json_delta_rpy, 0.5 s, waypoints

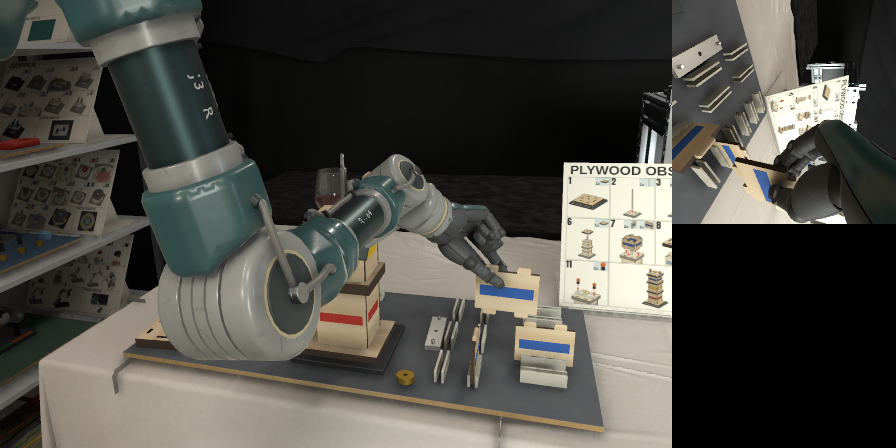R 504 -409 187, 0 -71 -71, 100 0 0, 2, tips 16 37 124, 24 54 125, 6 53 125, -10 42 56, -22 42 51. Base. Camera -260 -446 498, 90 33 -29, 33 -94 -5

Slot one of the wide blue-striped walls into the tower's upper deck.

{"arm": {"position": {"x": -25.6, "y": 91.9, "z": 82.0}, "rotation": {"roll": -0.5, "pitch": 0.2, "yaw": 0.4}, "grip": 0.01, "thumb": {"thumb_x": 1.1, "thumb_y": 10.6, "thumb_z": -3.5}, "index": {"index_x": -1.8, "index_y": -5.1, "index_z": -1.9}, "middle": {"middle_x": -0.1, "middle_y": -5.2, "middle_z": -2.4}, "ring": {"ring_x": -0.2, "ring_y": 0.1, "ring_z": -0.1}, "little": {"little_x": 0.3, "little_y": 0.3, "little_z": -0.5}}}
